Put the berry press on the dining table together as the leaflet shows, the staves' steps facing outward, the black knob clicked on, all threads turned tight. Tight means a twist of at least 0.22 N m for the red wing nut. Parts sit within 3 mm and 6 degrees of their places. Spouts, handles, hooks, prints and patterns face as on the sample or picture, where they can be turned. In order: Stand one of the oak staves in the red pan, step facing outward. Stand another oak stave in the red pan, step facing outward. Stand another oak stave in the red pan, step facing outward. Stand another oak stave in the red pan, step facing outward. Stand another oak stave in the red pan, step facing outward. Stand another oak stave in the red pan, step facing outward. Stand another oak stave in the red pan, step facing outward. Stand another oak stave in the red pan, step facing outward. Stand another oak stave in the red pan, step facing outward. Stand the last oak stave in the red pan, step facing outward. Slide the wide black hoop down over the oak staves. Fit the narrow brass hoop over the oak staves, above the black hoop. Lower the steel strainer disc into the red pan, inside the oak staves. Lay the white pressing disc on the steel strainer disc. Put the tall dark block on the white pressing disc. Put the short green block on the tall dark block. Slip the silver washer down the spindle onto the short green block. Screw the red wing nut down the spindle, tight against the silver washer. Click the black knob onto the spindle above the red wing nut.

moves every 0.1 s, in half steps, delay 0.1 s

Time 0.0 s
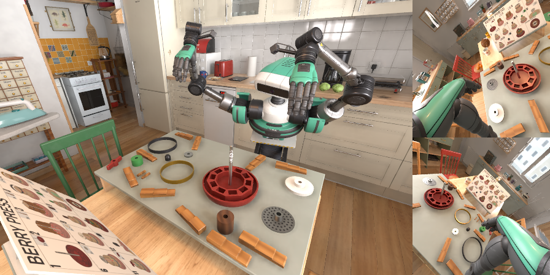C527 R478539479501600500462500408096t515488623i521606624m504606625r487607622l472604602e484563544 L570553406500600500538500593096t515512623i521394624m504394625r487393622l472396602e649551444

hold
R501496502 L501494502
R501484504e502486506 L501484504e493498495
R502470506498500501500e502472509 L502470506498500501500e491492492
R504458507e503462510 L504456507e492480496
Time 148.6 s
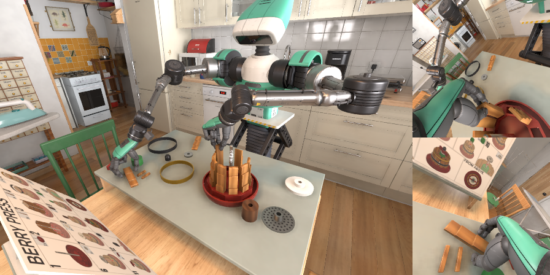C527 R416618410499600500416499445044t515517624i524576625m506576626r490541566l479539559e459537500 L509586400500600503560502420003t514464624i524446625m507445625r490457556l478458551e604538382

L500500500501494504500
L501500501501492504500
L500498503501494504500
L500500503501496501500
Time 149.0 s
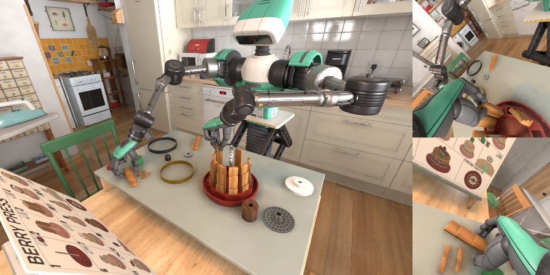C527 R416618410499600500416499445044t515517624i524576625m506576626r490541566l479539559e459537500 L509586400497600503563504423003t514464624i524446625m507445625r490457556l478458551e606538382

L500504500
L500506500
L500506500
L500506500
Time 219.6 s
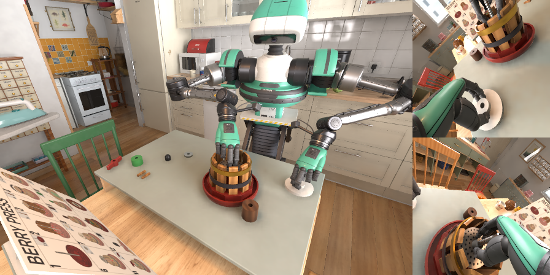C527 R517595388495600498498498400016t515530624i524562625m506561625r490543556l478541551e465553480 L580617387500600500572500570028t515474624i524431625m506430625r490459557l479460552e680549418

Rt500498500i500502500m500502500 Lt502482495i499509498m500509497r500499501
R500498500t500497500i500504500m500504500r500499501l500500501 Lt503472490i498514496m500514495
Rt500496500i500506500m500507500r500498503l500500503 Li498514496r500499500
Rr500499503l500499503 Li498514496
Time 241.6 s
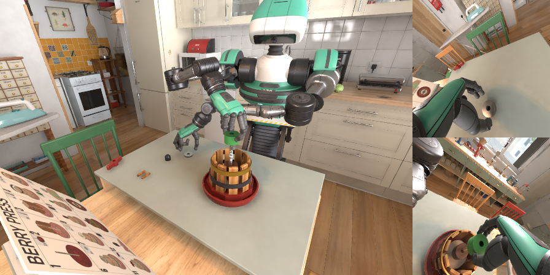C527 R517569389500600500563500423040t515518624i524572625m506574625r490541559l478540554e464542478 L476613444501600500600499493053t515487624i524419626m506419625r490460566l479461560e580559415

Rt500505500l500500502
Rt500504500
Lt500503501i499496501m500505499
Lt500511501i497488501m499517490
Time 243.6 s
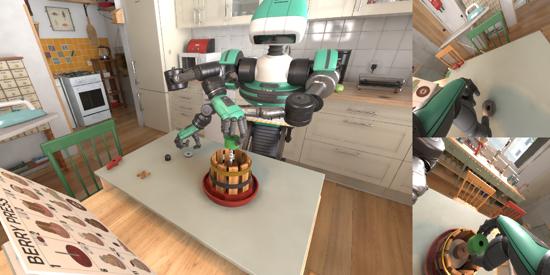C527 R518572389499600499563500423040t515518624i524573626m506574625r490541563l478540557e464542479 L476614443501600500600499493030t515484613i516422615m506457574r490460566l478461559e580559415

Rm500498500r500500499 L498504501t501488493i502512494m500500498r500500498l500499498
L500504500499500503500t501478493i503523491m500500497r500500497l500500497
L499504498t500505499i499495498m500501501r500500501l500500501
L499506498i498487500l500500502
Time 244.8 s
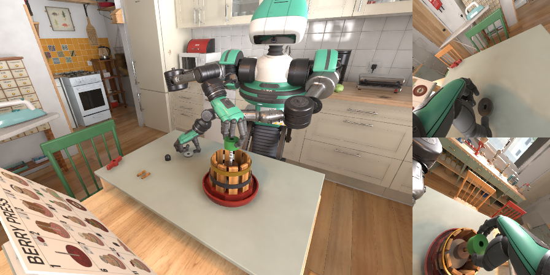C527 R518573389499600499563500423041t515518625i524573626m506574626r490541563l479539557e464543479 L475620443500600500600500493032t516486608i515420609m506456574r490460566l478461559e580562417

L500516500
Rt500503500 L500516500e502516508
Rr500500501l500500501 L500514500e502522510
Rt500502499 L500508500e503518507
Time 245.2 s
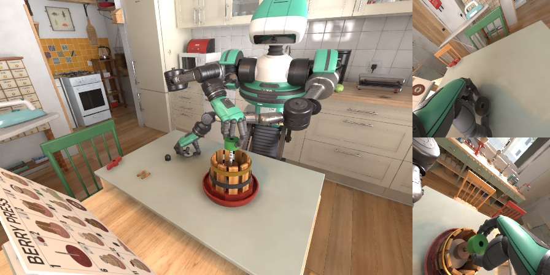C527 R518573389499600499563500423041t515518625i524573626m506574626r490541562l479539556e464543479 L475623443500600500600500493032t516486608i515420609m506456574r490460566l478461559e580564418

hold
Rr500500501 L503504501
hold
Rt500506500 Lt500500501
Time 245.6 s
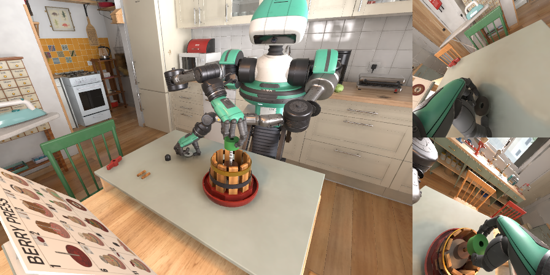C527 R518573389499600499563500423041t515517624i524573626m506574626r490541564l478539557e464543479 L475624443499600500600501493032t516486608i515420609m506456574r490460566l478461559e581566419

R500502500t500508500i500498500m500497499r500500498l500501498
R500512500r500500497 Li500501500
R500524500t500505499l501501498
R500536500t500504499m500497499r500501498
R500544500t500503499
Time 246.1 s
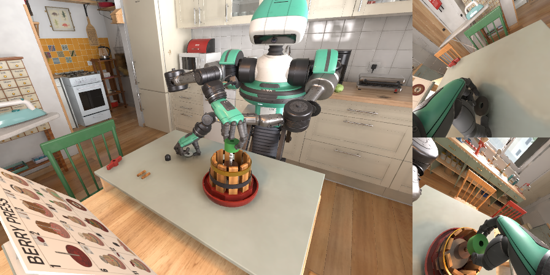C527 R518576389498600499563500422040t515519625i524573626m506574626r490541561l478540556e464544479 L475624443500600500600500493031t515485608i516421609m506456574r490460566l478461559e581566418

R501548502i499499499m500498499r500500501
R500544500t500503500l500499501 Lt501501501
R500540500r500499502
R500532500t500506500i500498500l500499501
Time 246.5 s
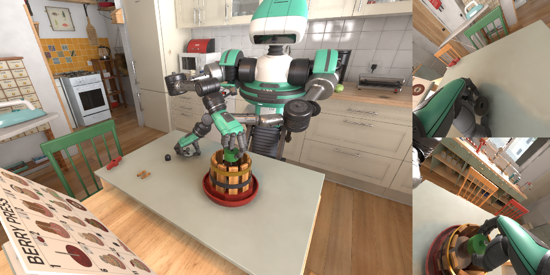C527 R518585389498600499563501423041t515518624i524573625m506574625r490541561l479540555e464548480 L475624443500600500600500493031t515485608i516421609m506456574r490460566l478461559e581566419

R500522500t500511498i500496500m500496499r499500499l500500499
R500510500r500500497l500501498 Lt501502501
Rt500507499i500497500
Rt500505499m500496499r500501498l500501498
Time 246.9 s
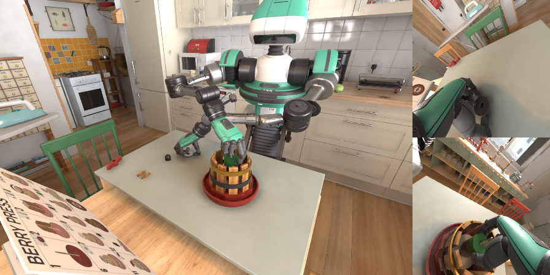C527 R518590389498600499563500422039t515519624i524573626m506574625r490540561l479540555e464550480 L475624443500600500600500493031t515485608i516421609m506456574r490460566l478461559e581566419

Rt500504500i499498500m500497500l500500499
Rt500503500r499501501l500500501
Rt500503500i499499500m500498500r500500502 Lt502496499i501505499
Rt500503500r500500503l501499502 L502502499
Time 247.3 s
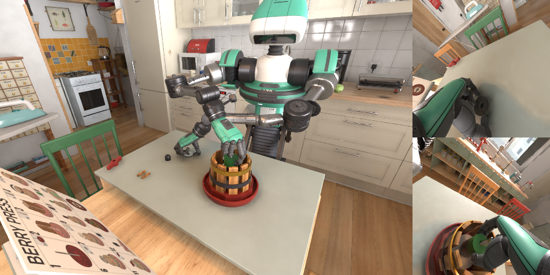C527 R518590389498600499563500423040t515518625i524572626m506574625r490541559l478540554e464550480 L475624443500600500600500493032t515485608i516421609m506456574r490460566l478461559e581566419

Rl501499502 L502500499t501496499
Lt500497499i500505500
Rt500503499r500499502l500500502 Lt500496499i500505500
Li500505500
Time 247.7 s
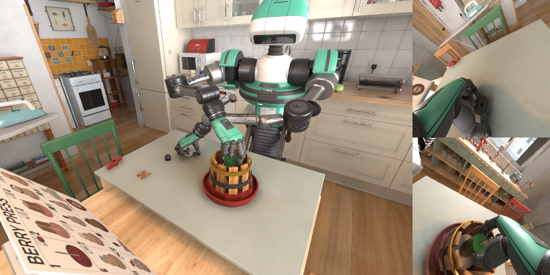C527 R518590389498600499563500423041t515518625i524573626m506574626r490541562l479539556e464550480 L476624443500600500600500493025t516481607i516427608m506456574r490460566l478461559e581566418

Lt500501500i500501499
Rt500502500 Lt500499499i501503498m500500499r500500499l501500499
Lt500497499i501504498m500500497r500500497l501500497
hold
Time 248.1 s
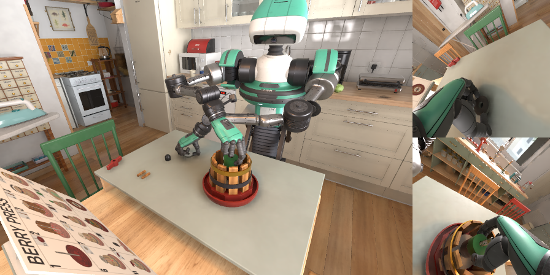C527 R518590389498600499563500423041t515517624i524573626m506574626r490540564l478540558e464550480 L476624443500600500600500493023t516481607i517429608m506456574r490460566l479461559e581566418

Lt500496499i500504499m500500497r500500497
Rt500502500m500499500 Lm500500497r500500497l500500498
Rt500501500i500499500m500499500 Lm500500497l500500498
Rt500499500i500501500m500501500 Li501505499m500500497r500500497l500499498
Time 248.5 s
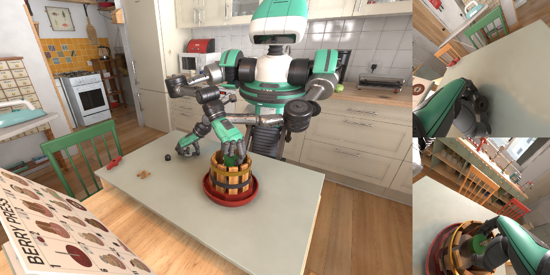C527 R518590389498600499563500423041t515517624i523572626m506574626r490540564l478540558e464550480 L476624443500600500600500493021t517479606i517429608m506456570r490460562l479461556e581566418

Rt500498500i500502500m500502500
Rt500497500i500503500m500503500 Lm500500497r500499498l500499498
Rt500497500i500504500m500503500
Rt500495500i500508500m500506500r500500501l500500501
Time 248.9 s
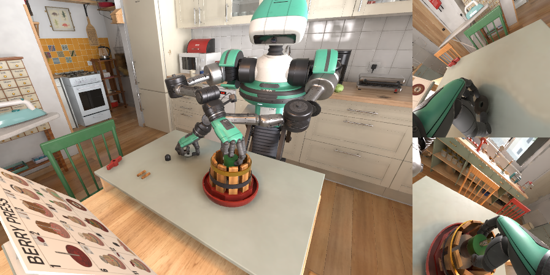C527 R518590389498600499563500423045t514515625i524574626m506576626r490540564l478540558e464550480 L476624443500600500600500493021t517478606i517429608m506456567r490460559l479460554e581566418

Rt500498500r500500502 Lm500499499r500499499l500499499
hold
Ri500501500l501500501 L500498500
Rt501500500
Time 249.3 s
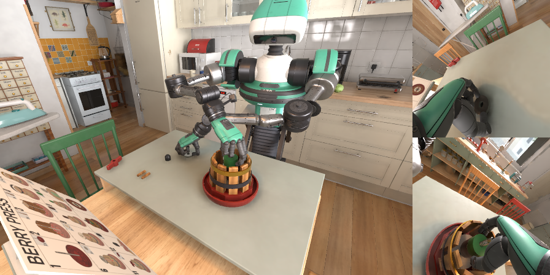C527 R518590389498600499563500423055t514512625i524582626m506581626r490540565l478540559e464550480 L476624443500600500600500493021t517478606i517429608m506456565r490458558l478459552e581566418

hold
R501496502
R501488502
R500474500
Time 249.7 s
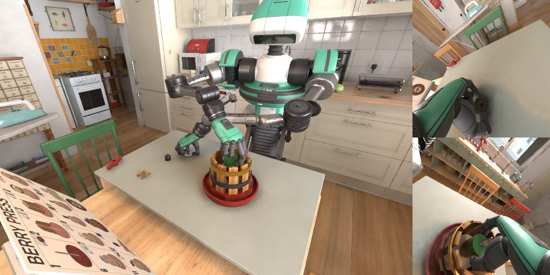C527 R518590389498600499563500423055t515512625i524582626m506581626r490540566l479540559e464550480 L476624443500600500600500493021t517478606i517429608m506455565r490458558l478459552e581566418

R500456500
R498440501500502500500e499472494
R492432502500508500500e496466497 L500500500
R480436505502518499500e493468508 L500498500
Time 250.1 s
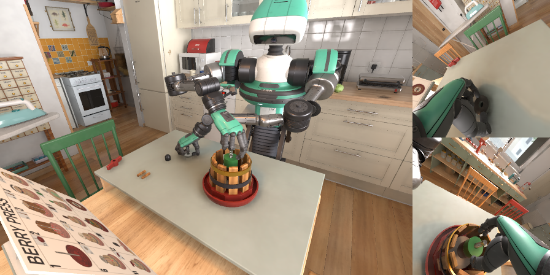C527 R518582389499600499563500422055t515512625i524582626m506581626r490540566l479540559e464547480 L476624443500600500600500493021t517478606i517429608m506455565r490458558l478459552e581566418

R463450511504530498500 L501494502
R442468519504544500500 L500488500
R420492527506556499500 L500484500
R404510530505564497500 L503472496
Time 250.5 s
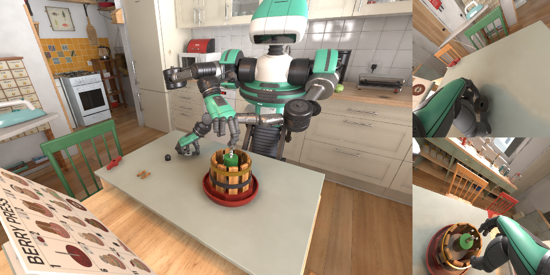C527 R510572391499600501546502411055t515512625i524582626m506581626r490540566l479540559e461541484 L476623443500600500600500493021t517478606i517429608m506455565r490458558l478459552e581566418

R391524532505566497500 L510458489
R386532534506566499500 L520444477502502499500
R384538535506566499500e485498561 L530430461
R384540535506566499500e489496556 L539420448500504500500e538444449
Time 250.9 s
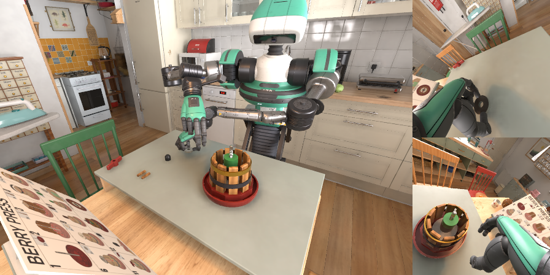C527 R489576398502600505501505400055t515512625i524582626m506581626r490540566l479540559e456542497 L477615441500600500600500493021t517478606i517429608m506455565r490458558l478459552e583563415

R384538535504566500500 L547412440499504498500e545432445
R383538538504566500500 L549404435499504498500e551440454
R383540538503566501500 L553408435501506497500e553458462
R382538536502566504500 L553410430500506500500
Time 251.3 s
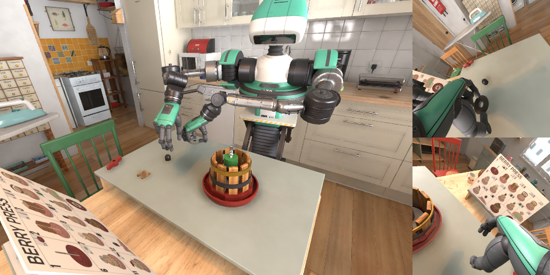C527 R465584406506600506455508411055t515512625i524582626m506581626r490540566l479540559e454542508 L486598429500600500600500491021t517478606i517429608m506455565r490458558l478459552e592552405

R383540538502566504500 L556420427500504500500
R385538537501566506500 L560432421502504499500
R383538538501566506500 L564450416501504497500
R385538537501566506500 L568468410499504498500
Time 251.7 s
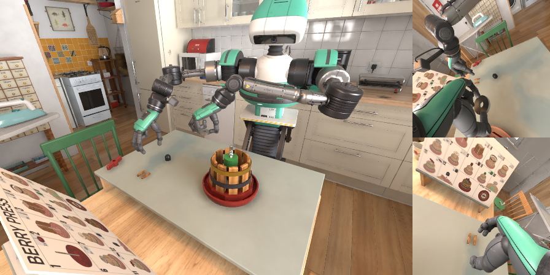C527 R440592414506600504419507441055t515512625i524582626m506581626r490540566l479540559e454543512 L498581414499600500599501487021t517478606i517429608m506455565r490458558l478459552e604546398

R384540535501566506500e502506481 L571480407500504500500
R384540535499566507500 L566492411502504499500
R386538534499566507500 L557500424502504499500
R396540534501560506500 L541504447
